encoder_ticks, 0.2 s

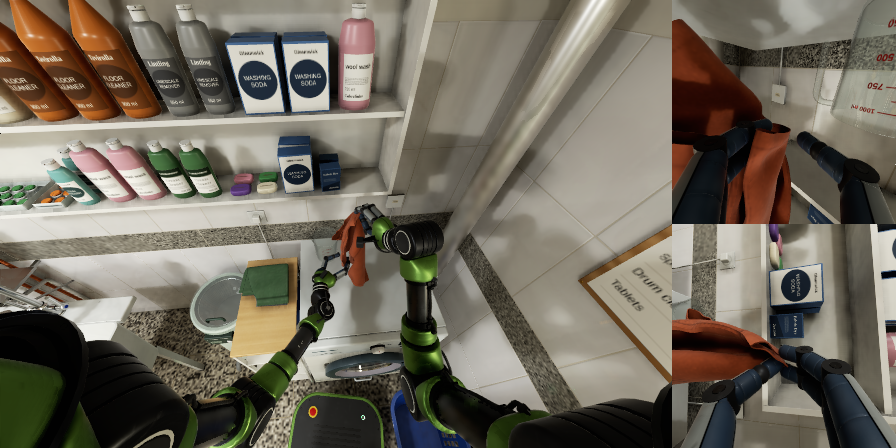R joints -14 11 134 12 -106 -10, 586 -27 1350, 84 52 -17, 15 9 98, 0, tips 0 -9 143, 12 3 146, -12 2 145. L joints -23 0 70 -119 -37 35, 626 28 1033, 85 -52 0, 52 85 0, 27, tips 0 23 146, 12 -21 147, -12 -22 146. Torso joints 818. Base. Head 5 48. Camera 112 7 1822, 66 6 -75, 9 -100 0
1883,2176,3570,2179,843,1930,0,0,-9,143,12,3,146,-12,2,145,1782,2044,2850,697,1628,2441,27,0,23,146,12,-21,147,-12,-22,146,818,0,0,2048,2104,2595

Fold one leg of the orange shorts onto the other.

1884,2176,3570,2179,843,1930,0,0,18,127,12,-21,131,-12,-19,133,1774,2044,2852,707,1621,2432,18,0,18,146,12,-15,147,-12,-17,146,818,0,0,2048,2104,2595
